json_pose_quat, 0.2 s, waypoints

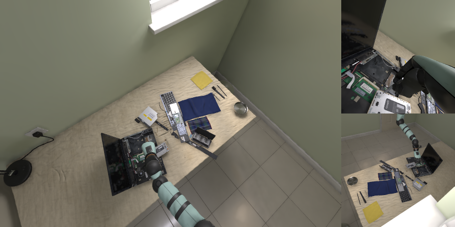R 426 18 875, 8 -2 -100, 97 -21 8, 0, tips 16 39 124, 21 54 125, 5 50 124, -12 43 55, -28 40 51. Base. Camera 246 -34 1777, 30 -22 -93, -59 -81 0
{"arm": {"position": [0.426, 0.018, 0.875], "rotation": [0.033, 0.778, 0.627, 0.027], "gripper": 0.000, "thumb": [0.016, 0.039, 0.124], "index": [0.021, 0.054, 0.125], "middle": [0.005, 0.050, 0.124], "ring": [-0.012, 0.043, 0.055], "little": [-0.028, 0.040, 0.051]}, "base": [0.000, 0.000, 0.000]}

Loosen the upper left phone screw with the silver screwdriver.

{"arm": {"position": [0.424, 0.017, 0.873], "rotation": [0.028, 0.689, 0.723, 0.035], "thumb": [0.017, 0.055, 0.118], "index": [0.020, 0.042, 0.120], "middle": [0.005, 0.046, 0.121], "ring": [-0.012, 0.042, 0.056], "little": [-0.027, 0.040, 0.051]}}
